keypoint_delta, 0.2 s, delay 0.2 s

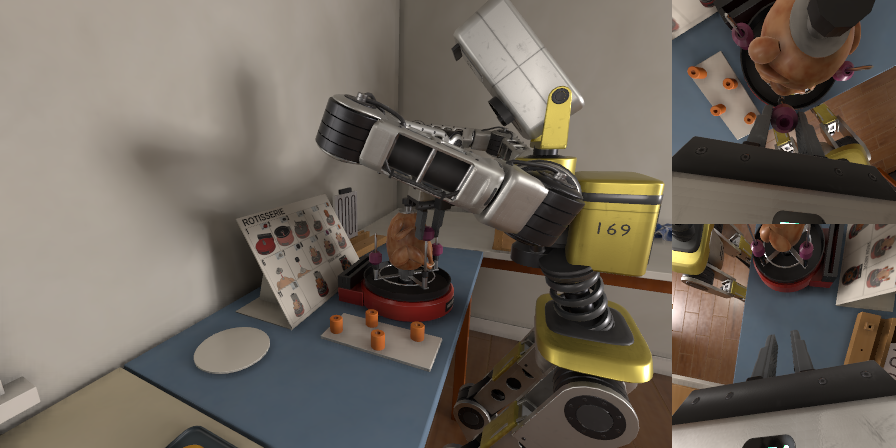R 279 145 1114, -8 87 -48, -99 0 16, 20. L 211 212 733, -7 98 20, 94 0 35, 32. Base. Camera 435, -1 24 97, 100 3 0

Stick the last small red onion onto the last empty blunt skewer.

R500500500 L500542500470500489530499511 B500500500
